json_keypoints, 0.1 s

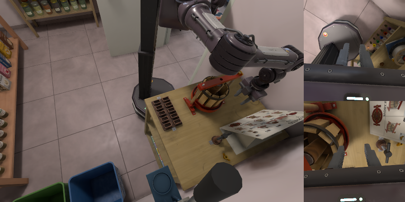R 444 -399 1003, 0 1 -100, 47 -88 -1, 43. L 280 212 895, 0 0 -100, 86 -50 0, 22. Base. Camera -8 -835 1618, -1 48 -87, 99 14 6
{"right": {"points": [444.7, -399.5, 1122.6, 429.6, -370.6, 1002.8, 459.2, -426.7, 1002.3]}, "left": {"points": [279.6, 212.6, 1015.1, 297.6, 201.7, 895.1, 261.4, 222.8, 895.0]}, "base": [0.0, 0.0, 0.000]}

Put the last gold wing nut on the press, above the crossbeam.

{"right": {"points": [443.0, -414.8, 1112.6, 438.5, -382.8, 992.7, 446.7, -445.7, 992.4]}, "left": {"points": [279.6, 212.8, 1015.1, 297.6, 201.7, 895.1, 261.4, 222.9, 895.1]}, "base": [0.0, -0.1, 0.000]}
